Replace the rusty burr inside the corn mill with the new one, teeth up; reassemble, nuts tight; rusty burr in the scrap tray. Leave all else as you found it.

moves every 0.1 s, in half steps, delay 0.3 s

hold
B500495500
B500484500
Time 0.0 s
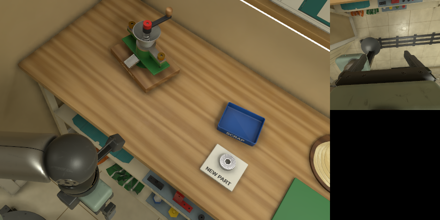C560 R476672295500600500580500440110e386620297

B500474500
B500474500
B500485500
hold
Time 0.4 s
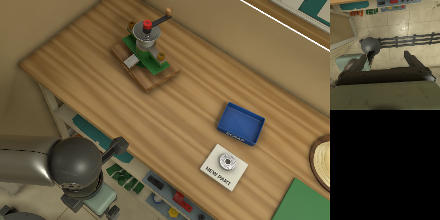C560 R481672291500600500580500440110e391620293

hold
hold
hold
hold
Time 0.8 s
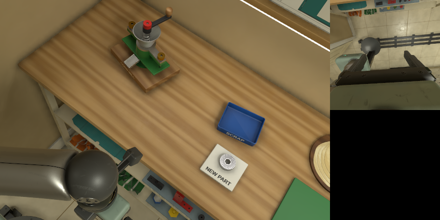C560 R484672289500600500580500440110e394620291

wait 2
R500492500e500492500
R500478500e500478500
R500462500e500464500
R500452500e500458500
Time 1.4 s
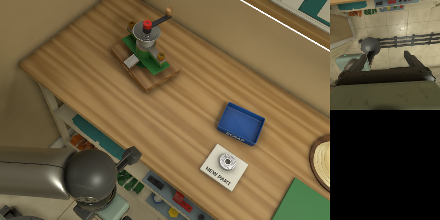C560 R484672289500600500580500440110e394619291

R500448500e502458499
R500456500e500460500
R500462500e500460500
R500462500e500460500
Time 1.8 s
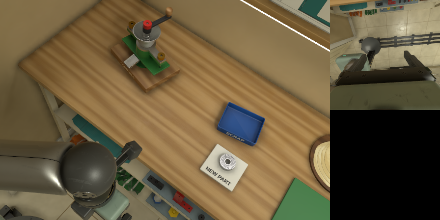C560 R484661289500600500580500440110e394611291

R500462500e500460500
R500472500e500460500
R500486500e500474500
hold
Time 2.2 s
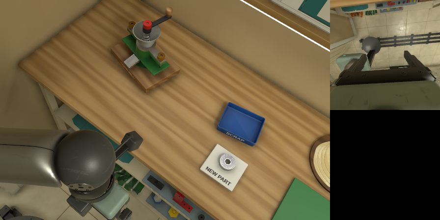C560 R484653289500600500580500440110e394602291

hold
R501512525502502499500
R502528553503502497495
R503542578505504495500
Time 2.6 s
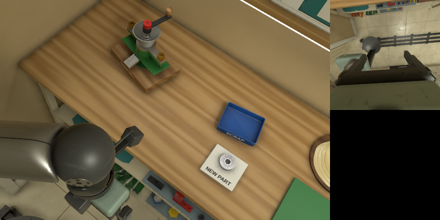C560 R484651289500600500580500440110e394599291

R502548589507504494496
R502552595509504493500
R503554599509506493497
R503552599507504494500
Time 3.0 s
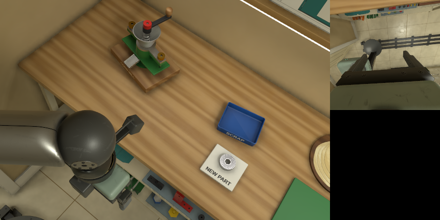C560 R485658302503600503578500438101e393599292

R502552597507504496497
R502552595507504494500
R502552597509504493497
R502552597509506493500
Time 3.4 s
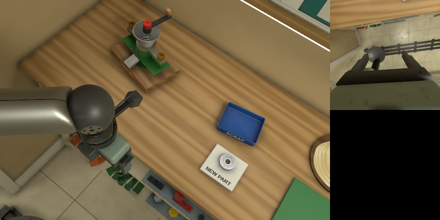C560 R485671326508599509576500435095e395599297

R504552595507506494496
R502552595507504494500
R502552597509504493497
R504552596509504493500
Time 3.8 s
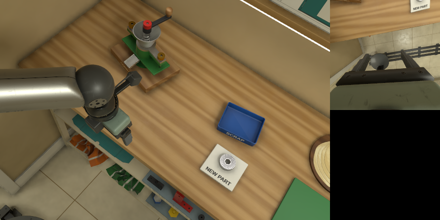C560 R486682345512598513573500432088e399601304

R504552596507504494497
R504552595506506492500
R502552597506504492497
R502552597507504494500
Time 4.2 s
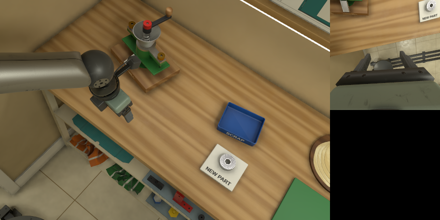C560 R487693366517597517571500430082e404605315

R504552596509506493496
R502552595508504492500
R502550595506504492497
R504552596506504492500
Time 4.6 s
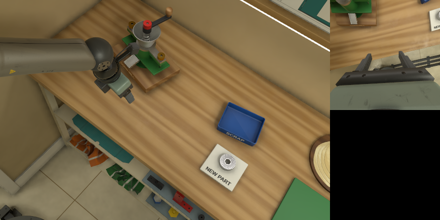C560 R488705388522595521568500427075e409613328

R504552596506504492497
R502552597507506494500
R502552597509506493497e499564571
R504552595508504492500
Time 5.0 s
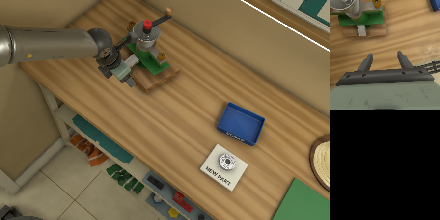C560 R488717409529593524566500425069e411623343

R503548591506504492500
R503538572505504495500
R502528551503502495500
R503514526
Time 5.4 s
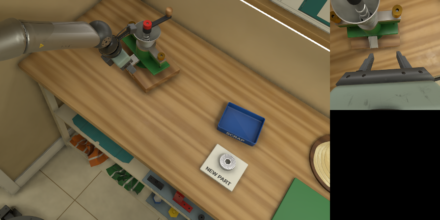C560 R489728430534590528563500422066e411638358

R501506512502500499497
R501500502502500499497
hold
hold
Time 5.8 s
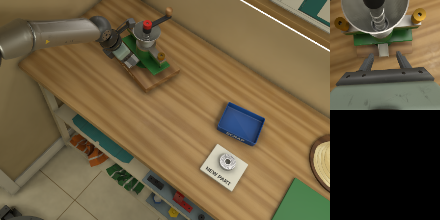C560 R489734440537589528561500421066e411645363

hold
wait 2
R506524507
R510546512
R513558515
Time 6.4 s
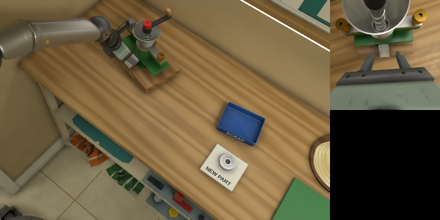C560 R489734440537588529561500421063e411645363

R512554513
R511542511
R511528509
R505514505
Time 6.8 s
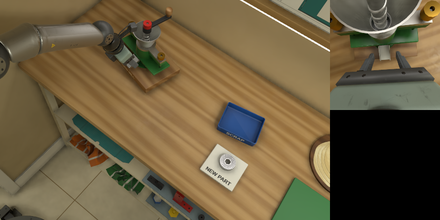C560 R492745443537588529561500421063e414654366

hold
hold
R500498500500500500460
R500500500500500500460
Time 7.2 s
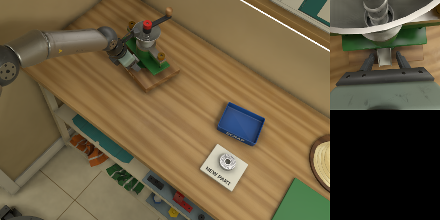C560 R493749444537588529561500421063e416658367

R500500500500500500460
R499500498500500500465
hold
hold
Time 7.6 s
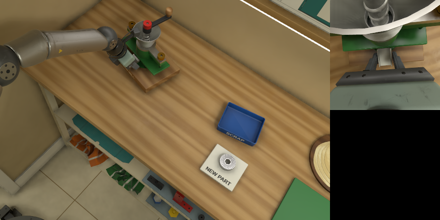C560 R493749444537588529562500421036e416658367

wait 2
R492500488
R483500476
R473500464
R467500455
R469500457
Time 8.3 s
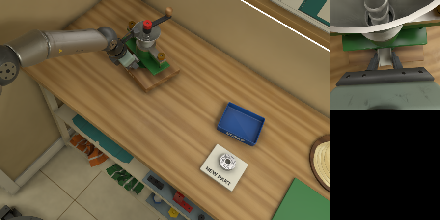C560 R493749444538588530562500422036e415656366

R470500459
R470500459
R470500459
R470500459
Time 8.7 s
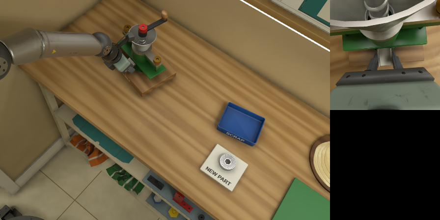C560 R488749437538587531563500422036e412648364

R469500457
R469500457
R470500459
R470500459
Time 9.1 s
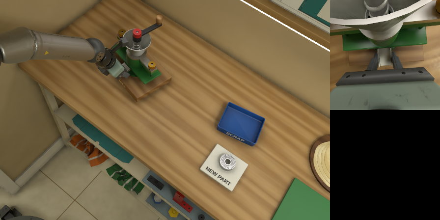C560 R484749432538587531563500422036e410642361

R470500459
R469500457
R470500459
R469500457
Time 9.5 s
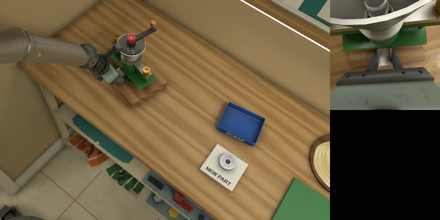C560 R479749426538587531563500422036e407637359

R469500457
R469500457
R472500458
R472500458
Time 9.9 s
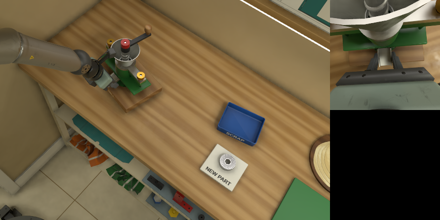C560 R474749420538587531563500422036e405633356

R472500460
R479500471
hold
hold
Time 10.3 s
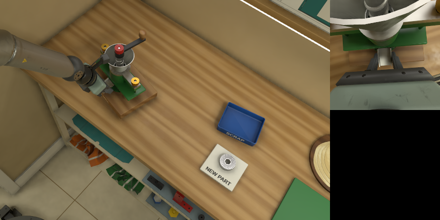C560 R470749413538587531563500422036e404629353

R492500488
R499498498500500500500
hold
hold
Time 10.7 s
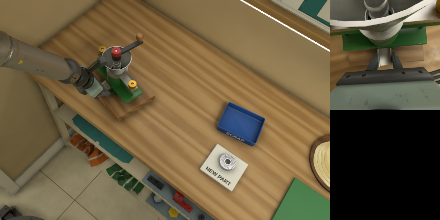C560 R469749412538587531563500422036e403629353

hold
R500500500
hold
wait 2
R500500500500500500528
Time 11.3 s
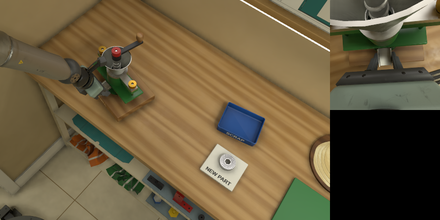C560 R469749412538587531563500422036e404629353

hold
hold
hold
hold
hold
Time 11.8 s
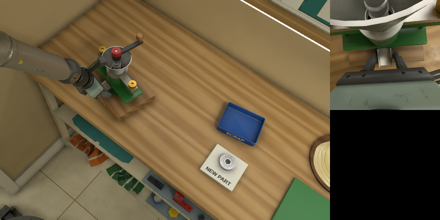C560 R469749412538587531563500422064e404629353

R486476485497504503500
R474448474
R475422476
R486408485
R492398494
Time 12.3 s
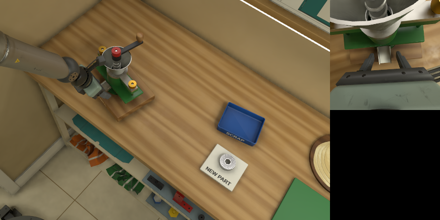C560 R466743409537588529562500421064e399625350

R498394499498504501500
R509396504497522505500
R516400506494546510495
R522420511494572514500
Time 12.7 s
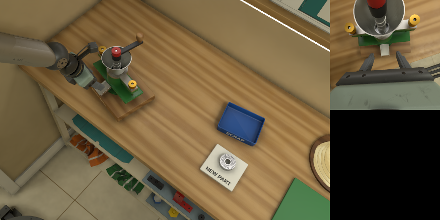C560 R464718407537589527559500419064e391614340

R525442514495592518497
R525462516497600519500
R525472516500600521497
R524480518506600521500
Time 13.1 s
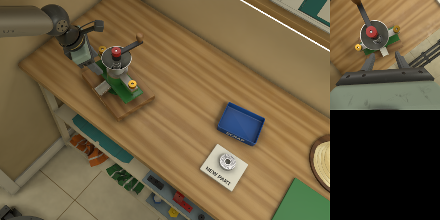C560 R469702410535594502504501400056e384619347

R522486521510602520497
R521488521513600517500
R524490525514600515497
R524492526518600512500
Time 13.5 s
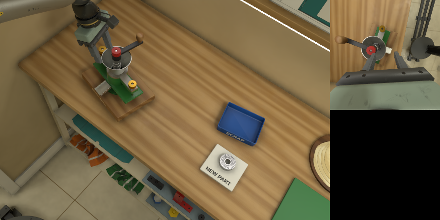C560 R473697413517598488441501420050e395634360

R524494526521596507500
R519494522518576503500
R514496515511554501500
R511498509506532500500
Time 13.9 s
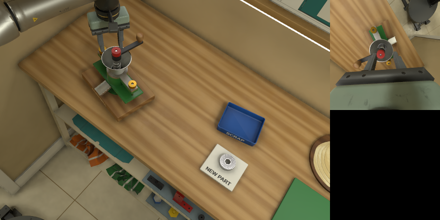C560 R478696419501600494402500482047e410644362

R504500505504514499500
hold
hold
hold
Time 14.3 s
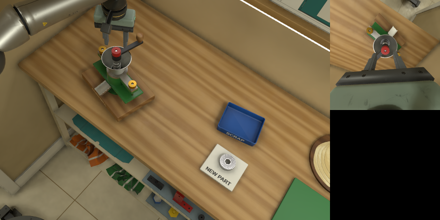C560 R480695421500600500400500510047e413645362

R499506498500524500500
R499516498501552502500
R500534500501568502500e485516514
R500544500500568500500
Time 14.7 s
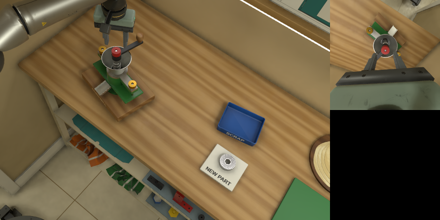C560 R480695421500600500401500517047e412645362

R498542501500544500500
R500534500500516500460
R502520499500502500460
R500506500500500500460
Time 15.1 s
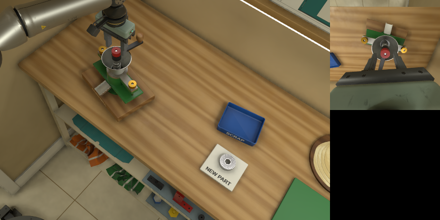C560 R480705421499600500419499559047e409648365

R501502498499500498490
R499502498499500498490
R499502498500500500490
hold
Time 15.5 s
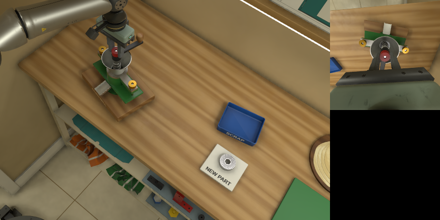C560 R480706421500600501419500559028e408649366

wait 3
R501502498498452501500
R501502498498404501500
R502502499500386500500
R502502499500382500500
R500502500500384500500
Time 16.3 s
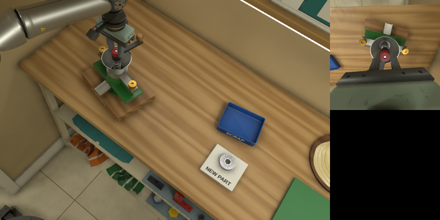C560 R480706421500600500404500528027e409648365

R500502500500386500500
R500502500500388500500e507494494
R500502500500386500500
R500502500500386500500
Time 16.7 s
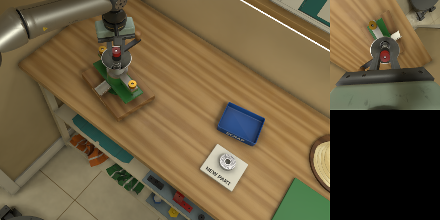C560 R480706421500600500412500453027e411645362

R500502500500386500500
R500502500500386500500
R499502498500386500500
R499502498498386501500
